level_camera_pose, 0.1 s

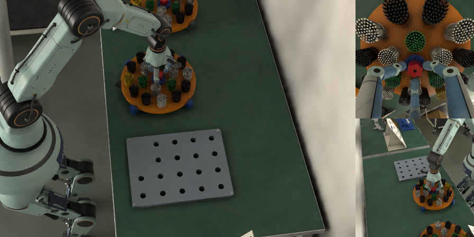R -34 1558 1181, 0 100 1, -92 1 -39, 42, tips 0 -29 146, 25 14 147, -25 15 146. Base. Camera 1649, 2 85 53, 100 -3 0
R492889545500600501408501461042t500500500i500500500m500500500 B500500500

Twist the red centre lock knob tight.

R492890545500600501407501462035t500504500i495498500m504498500
